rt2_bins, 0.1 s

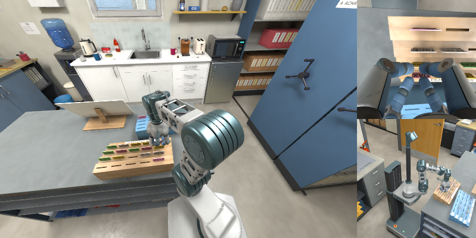R 412 218 163, 2 1 -100, 67 74 2, 21, tips 0 -20 157, 20 0 157, 0 20 158, -20 0 158. Base. Camera 21 156 704, 71 -6 -70, -9 -100 0

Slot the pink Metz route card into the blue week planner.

0 113 131 128 127 129 127 222 128 128 128 128 128 128 128 128 128 128 128 128 128 128 128
